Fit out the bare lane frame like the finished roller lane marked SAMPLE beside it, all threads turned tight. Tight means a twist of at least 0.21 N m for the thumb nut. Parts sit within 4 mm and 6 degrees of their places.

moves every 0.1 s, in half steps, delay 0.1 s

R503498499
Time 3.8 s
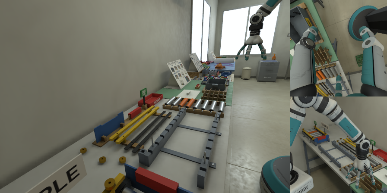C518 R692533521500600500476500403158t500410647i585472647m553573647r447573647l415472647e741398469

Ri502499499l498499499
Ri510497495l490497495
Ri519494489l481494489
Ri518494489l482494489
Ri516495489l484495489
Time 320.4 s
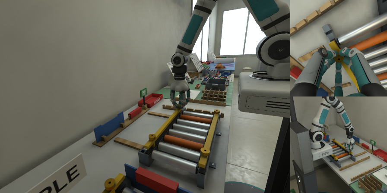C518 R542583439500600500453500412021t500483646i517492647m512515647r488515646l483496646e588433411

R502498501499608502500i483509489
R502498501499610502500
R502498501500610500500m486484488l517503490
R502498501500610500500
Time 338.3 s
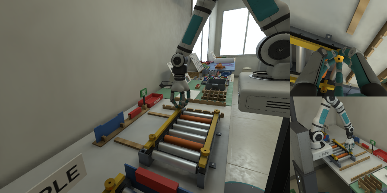C518 R542583438500600500591500542021t500483646i516491646m513514646r491516647l482496646e588434411

hold
R504496502500512500500i481518485r510478485l521497488
R504496502500524500500
R502496501500530500500
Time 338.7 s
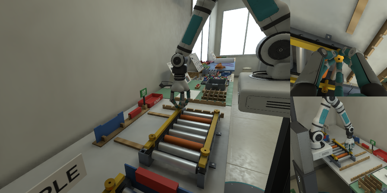C518 R542583438500600500592500540021t500483645i516491646m513514646r491516647l482496646e588434411

R502496501500528500500i482519485m482489488
R504496502500518500500
Rt500511494m481488488r510476485l514508492
R504496500500504500500
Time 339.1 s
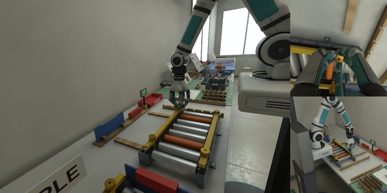C518 R541583439500600500597500524021t500484645i516492646m513514646r491517647l487489644e588434411

Rm482489489r509476484l513509491
hold
Rt500508496i485511490m486491492r507481489l511507494
Rt500502499i495505497m495497498r503493497l504502498
Rt500499500i501500500m500500499r500500501l500499500
Rm500501500r499500500
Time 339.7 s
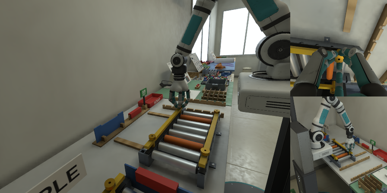C518 R541583439500600500597500523022t500483645i516491646m514515647r490518647l486490645e588434411

Rt500499500i501501500r499500500l499500500
Ri501501499m500501499r499500499
Rt500498499i502501499m501503499r498502499l497500499
Rt500494500i507500500m502506500r496504500l493500500
Rt500492500i508501500r496503500l492501501
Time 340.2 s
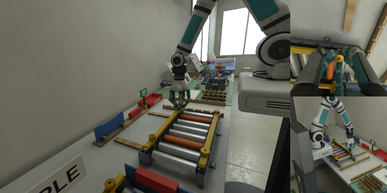C518 R541583439500600500598500522027t500481646i519491646m515517646r489519647l484489645e588434411

Rt500495501i505501501m500503501l494502502
R502496501i502501500
R498476499m499500500l498501500
R488456497r499499500l499501500
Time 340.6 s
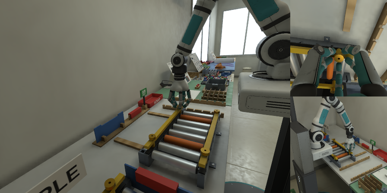C518 R542583439500600500598500522037t500474646i526492647m516521647r485522647l476491647e588434411

R461458490
R435472485
R435488485
R454496490
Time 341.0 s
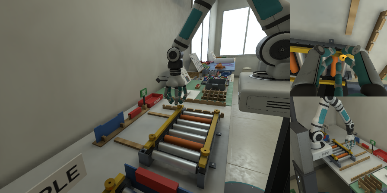C518 R534575437500600500598500522037t500474646i525492646m516521647r484521647l475492647e589432408

R478498495499500502500
hold
hold
hold
